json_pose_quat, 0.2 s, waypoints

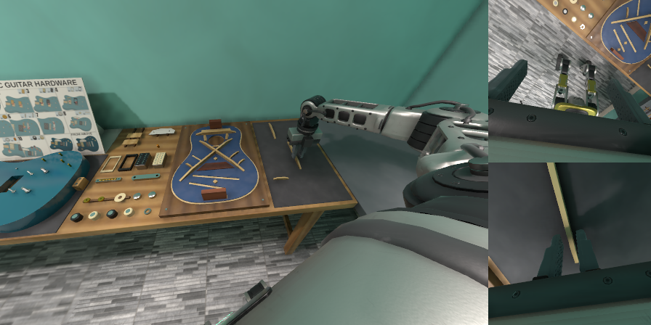R 411 -477 29, 0 1 -100, -41 -91 0, 20. L 458 159 497, 0 0 -100, 0 -100 0, 110. Base. Head -31 46. Camera 109 -41 491, 59 -35 -72, -51 -86 0
{"right": {"position": [0.411, -0.477, 0.029], "rotation": [0.003, -0.977, 0.212, 0.001], "gripper": 0.020}, "left": {"position": [0.458, 0.159, 0.497], "rotation": [0.000, 1.000, 0.000, 0.000], "gripper": 0.110}, "base": [0.000, 0.000, 0.000], "head": [-0.539, 0.810]}

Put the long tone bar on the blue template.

{"right": {"position": [0.411, -0.477, 0.020]}, "head": [-0.537, 0.808]}
